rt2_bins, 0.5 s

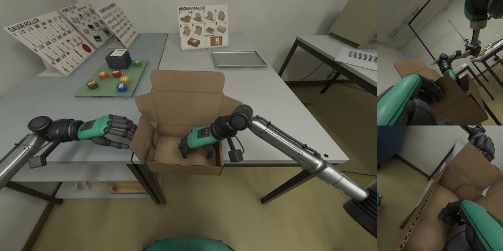R 443 -30 737, 1 0 -100, 10 99 0, 66, tips 15 7 124, 21 87 125, 4 88 125, -13 90 122, -28 92 108. L 445 187 819, 4 -71 -70, -6 70 -71, 40, tips 15 -19 124, 21 -74 125, 4 -74 125, -12 -75 122, -28 -77 109. Base. Head 0 34. Camera 193 0 1186, 66 0 -75, 0 -100 0

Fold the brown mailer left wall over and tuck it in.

0 128 128 128 128 128 128 75 128 128 128 128 128 128 128 128 128 128 128 128 128 128 128 130 91 133 158 129 118 150 128 128 128 128 128 128 127 128 129 128 128 128 128 128 128 128 128 128 128 128
